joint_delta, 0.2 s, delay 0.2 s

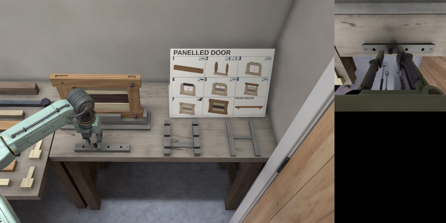R joints -38 101 89 97 -101 -90 132, 741 -99 66, 0 0 -100, -19 -98 0, 32. Torso joints 619. Base. Camera 105 -246 1078, 58 -13 -81, -18 -98 2

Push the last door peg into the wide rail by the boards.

R500488509504513508493500 B500500500
